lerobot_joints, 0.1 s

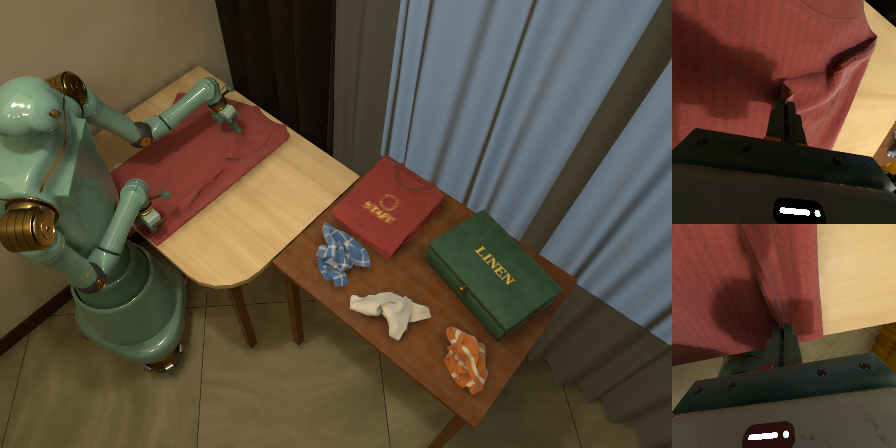R joints 10 1 -61 112 123 151 136, 223 23 28, -1 0 -100, 70 -72 -1, 3. L joints 28 10 35 81 51 -109 47, 505 451 36, 39 -14 -91, 64 -67 38, 4. Torso joints 358. Base. Camera 750 -1008 1615, 6 53 -84, 100 -8 2
{"right_j1.pos": 10.2, "right_j2.pos": 0.8, "right_j3.pos": -60.5, "right_j4.pos": 112.3, "right_j5.pos": 122.8, "right_j6.pos": 150.6, "right_j7.pos": 135.9, "right_grip.pos": 3, "left_j1.pos": 27.6, "left_j2.pos": 9.8, "left_j3.pos": 34.7, "left_j4.pos": 80.8, "left_j5.pos": 50.9, "left_j6.pos": -109.3, "left_j7.pos": 46.6, "left_grip.pos": 3, "t1.pos": 358.4, "forward.pos": 0.0, "left.pos": 0.0, "turn_left.pos": 0.0}

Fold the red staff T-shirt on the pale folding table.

{"right_j1.pos": 9.7, "right_j2.pos": 0.7, "right_j3.pos": -60.3, "right_j4.pos": 112.2, "right_j5.pos": 122.8, "right_j6.pos": 149.9, "right_j7.pos": 136.0, "right_grip.pos": 3, "left_j1.pos": 26.6, "left_j2.pos": 10.6, "left_j3.pos": 36.7, "left_j4.pos": 79.3, "left_j5.pos": 53.3, "left_j6.pos": -108.2, "left_j7.pos": 44.8, "left_grip.pos": 0, "t1.pos": 358.4, "forward.pos": 0.0, "left.pos": 0.0, "turn_left.pos": 0.0}
